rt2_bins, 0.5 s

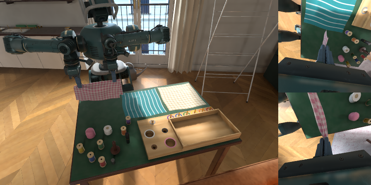R 410 -156 210, 0 0 -100, 100 0 0, 2. L 406 28 210, 1 0 -100, 100 0 1, 2. Base. Camera 1146 9 666, -78 17 -61, 23 97 -3

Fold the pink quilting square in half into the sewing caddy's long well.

0 128 128 128 128 128 128 247 128 128 128 128 128 128 247 150 183 128
